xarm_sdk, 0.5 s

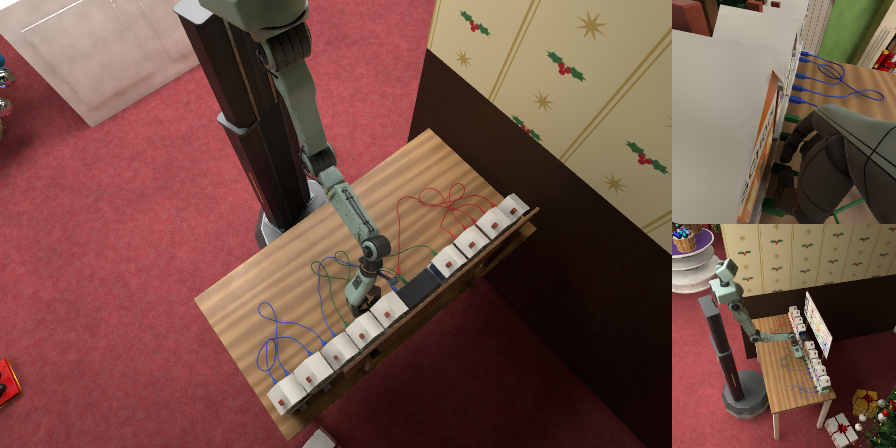R 566 -284 34, 44 0 -90, -38 -91 -19, 2, tips 19 41 128, 27 71 132, 8 54 76, -13 52 68. Base. Camera 691 -551 1485, -26 28 -92, 80 60 -4
arm.set_servo_cartesian([566.3, -284.0, 34.4, -168.1, -23.3, -27.5])
arm.set_gripper_position(17)
arm.move_thumb(19.0, 41.0, 127.9)
arm.move_index(26.6, 70.6, 131.9)
arm.move_middle(8.0, 54.1, 75.8)
arm.move_ring(-13.4, 52.2, 67.7)
base.move(0.0, 0.0, 0.0)

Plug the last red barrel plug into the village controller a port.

arm.set_servo_cartesian([540.3, -265.4, 66.2, -169.9, -17.6, -13.8])
arm.set_gripper_position(44)
arm.move_thumb(21.9, 38.3, 128.7)
arm.move_index(24.6, 73.9, 131.1)
arm.move_middle(8.0, 52.1, 87.2)
arm.move_ring(-13.4, 50.0, 76.9)
